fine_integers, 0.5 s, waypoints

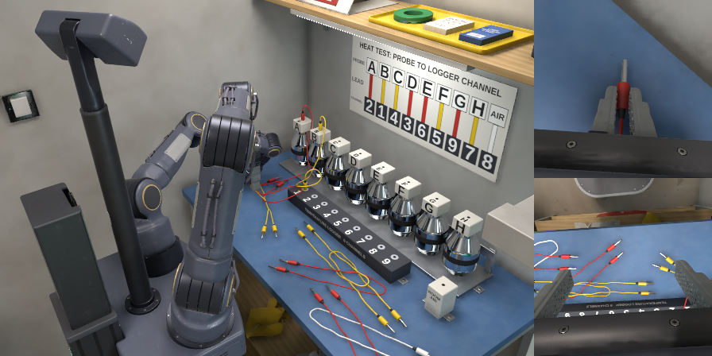R 307 33 346, 0 0 -100, 0 100 0, 110. L 518 486 20, -43 51 -75, 76 65 0, 13. Base. Camera -215 -931 1030, 44 72 -54, 83 -55 -5
30726,3291,34592,1,-31391,24,11000,51761,48595,1992,-10315,-22260,-3940,1252,0,0,0

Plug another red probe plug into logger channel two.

30747,3273,34589,5,-31404,1,11000,52487,46229,9569,-9708,-25010,-2304,11,-2,2,6
